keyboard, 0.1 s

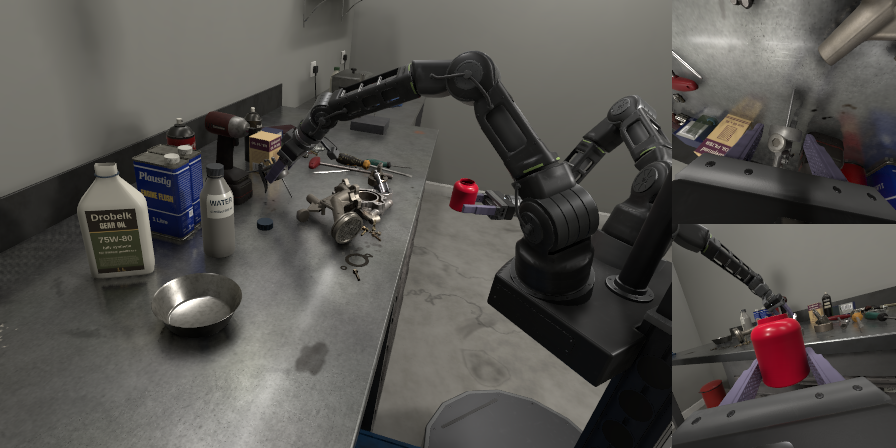R 418 519 1154, -99 -3 -12, -12 0 99, 70. L -123 451 1122, -47 78 41, -47 17 -86, 68. Camera 1426, 4 47 88, 100 -8 0

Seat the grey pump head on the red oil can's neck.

R> x10 L> x40
